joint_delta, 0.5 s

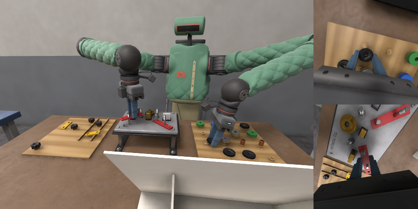R joints 111 40 -105 98 104 -86 -84, 810 -173 120, 1 0 -100, 66 76 0, 21. L joints 114 42 -120 107 -73 59 -24, 770 142 18, 7 -23 -97, -99 -15 -4, 38. Torso joints 532. Camera 1300 44 376, -90 -22 -38, -23 97 -1

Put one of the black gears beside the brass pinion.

R497501504499500496500479 L500500500500500500500490
